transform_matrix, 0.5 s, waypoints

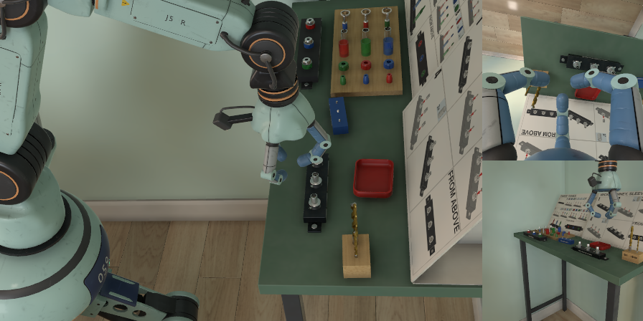R 448 -30 166, 0 0 -100, 39 92 0, 30, tips 0 -27 133, 18 10 133, -18 10 133. Camera 552 -797 958, -16 70 -70, 99 8 -15
matrix: -0.921 0.389 0.003 0.448 0.389 0.921 -0.003 -0.030 -0.004 -0.002 -1.000 0.166; gripper: 0.030; thumb: 0.000 -0.027 0.133; index: 0.018 0.010 0.133; middle: -0.018 0.010 0.133

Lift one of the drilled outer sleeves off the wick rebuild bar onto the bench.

matrix: -0.857 0.515 0.008 0.476 0.515 0.857 0.001 0.017 -0.006 0.005 -1.000 0.119; gripper: 0.017; thumb: 0.000 -0.017 0.131; index: 0.012 0.007 0.131; middle: -0.012 0.007 0.131
